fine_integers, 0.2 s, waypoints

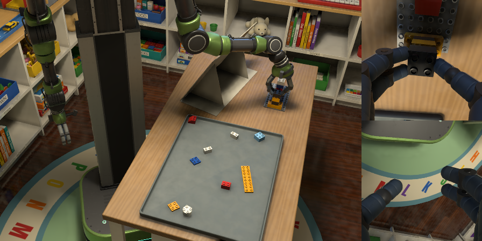R -78 -252 627, 38 8 -92, 90 19 39, 45, tips 0 -32 145, 12 30 147, -12 30 147. L 91 693 871, -5 -1 -100, 56 83 -3, 25, tips 0 21 144, 12 -21 146, -12 -21 146. Base. Camera 1442 -87 1989, -73 19 -65, 24 97 1
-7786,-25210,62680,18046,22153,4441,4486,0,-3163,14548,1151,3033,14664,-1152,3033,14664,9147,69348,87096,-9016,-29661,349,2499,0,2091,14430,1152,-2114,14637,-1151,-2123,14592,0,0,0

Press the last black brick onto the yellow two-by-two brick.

-7791,-25206,62681,18045,22152,4447,4537,0,-3247,14523,1152,3067,14670,-1151,3067,14670,9118,69394,86371,-9014,-29657,337,997,0,-459,13316,1152,203,13723,-1151,98,13718,-2,0,0
